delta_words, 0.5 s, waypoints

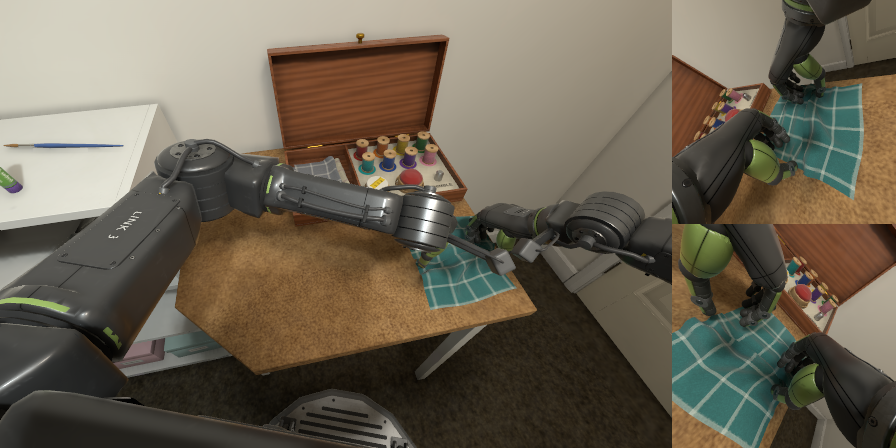R 296 498 332, 0 100 1, -44 -1 90, 27, tips 15 25 124, 21 67 126, 4 67 125, -12 68 122, -28 69 110. L 178 477 303, 0 100 0, -57 0 -82, 30, tips 15 -24 125, 21 -69 126, 4 -69 126, -13 -70 122, -27 -71 110. Base. Head 9 52. Camera 514, 0 78 62, 100 0 0

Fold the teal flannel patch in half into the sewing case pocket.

R down 4 near 1 tipaway 0 close 27t504537487i499478494m500487497r500488500l500489500 L right 0 close 1t500500500i500500500m500499501r500500500l500500500 B500500500
